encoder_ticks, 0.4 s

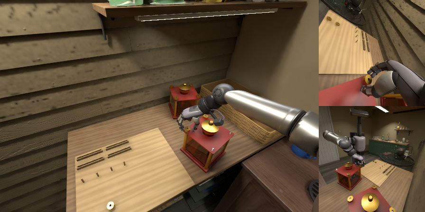R joints 118 46 58 83 -42 -57 -50, 548 -132 156, -2 -2 -100, 34 94 -2, 31, tips 12 17 105, 20 61 106, 5 61 105, -8 34 55. Torso joints 737. Base. Camera 137 -5 593, 79 -2 -61, -2 -100 0
3390,2571,2707,2988,1570,1401,1474,31,12,17,105,20,61,106,5,61,105,-8,34,55,737,0,0,2048

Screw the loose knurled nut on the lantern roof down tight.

3230,2364,2845,2593,1633,931,878,22,12,23,105,20,55,106,5,57,105,-8,34,55,737,0,0,2048
